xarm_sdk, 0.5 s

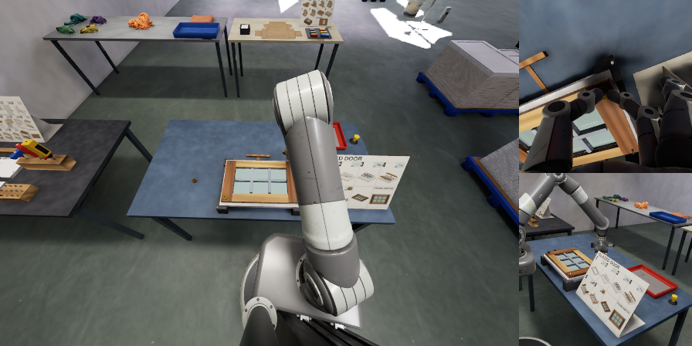R 604 97 927, 2 1 -100, -28 -96 -1, 5, tips 0 -16 173, 30 99 174, 0 12 175, -30 99 174. Base. Head 11 57. Camera 8 170 1680, 53 11 -84, 19 -98 0
arm.set_servo_cartesian([604.4, 97.0, 926.6, -179.5, -0.8, -16.5])
arm.set_gripper_position(26)
arm.move_thumb(0.0, -16.0, 172.9)
arm.move_index(30.3, 99.4, 174.3)
arm.move_middle(0.0, 11.9, 175.4)
arm.move_ring(-30.3, 99.3, 174.4)
base.move(0.0, 0.0, 0.0)
head.move(11.1, 57.0)

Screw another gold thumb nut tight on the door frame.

arm.set_servo_cartesian([609.9, 97.5, 947.2, -180.0, -0.4, -15.0])
arm.set_gripper_position(253)
arm.move_thumb(0.0, -36.5, 175.7)
arm.move_index(30.3, 124.7, 157.3)
arm.move_middle(0.0, 31.2, 178.5)
arm.move_ring(-30.3, 124.4, 157.2)
base.move(-0.1, 0.0, 0.0)
head.move(11.1, 57.1)
